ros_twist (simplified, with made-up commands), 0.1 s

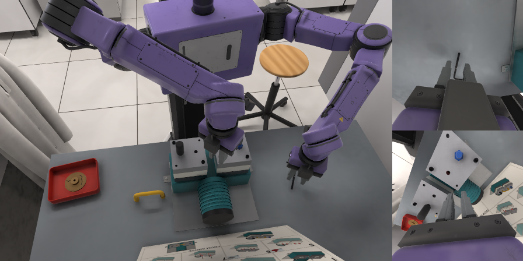R 447 -87 201, 0 0 -100, 81 59 0, 19. L 510 159 44, 0 0 -100, -62 -78 0, 31. Base. Camera 770 -243 807, -56 17 -81, 30 95 -1

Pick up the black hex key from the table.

right_twist: {linear: {x: 0.000, y: 0.000, z: 0.000}, angular: {x: 0.00, y: 0.00, z: 0.00}}
right_gripper: {position: 0.019}
left_twist: {linear: {x: 0.002, y: 0.001, z: -0.059}, angular: {x: 0.00, y: 0.00, z: 0.00}}
left_gripper: {position: 0.031}
cmd_vel: {linear: {x: 0.000, y: 0.000}, angular: {z: 0.00}}
